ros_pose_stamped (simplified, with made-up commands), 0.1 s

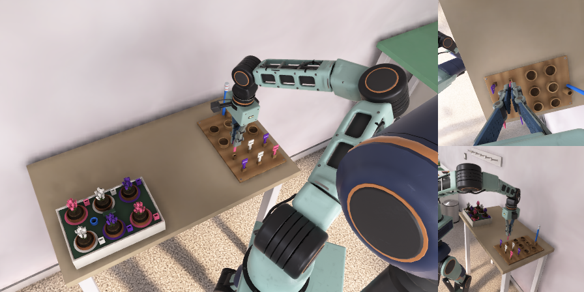R 223 -429 108, 0 -1 -100, 73 -68 1, 3. Base. Camera 117 355 1018, 13 -63 -77, -96 -28 7
pose: {position: {x: 0.2227, y: -0.4290, z: 0.1079}, orientation: {x: 0.916, y: 0.400, z: 0.001, w: 0.004}}
gripper: {position: 0.0034}
base: {forward: 0.0000, left: 0.0000, turn_left: 0.000}

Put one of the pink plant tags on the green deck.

pose: {position: {x: 0.2459, y: -0.4069, z: 0.1429}, orientation: {x: 0.916, y: 0.400, z: 0.000, w: 0.002}}
gripper: {position: 0.0000}
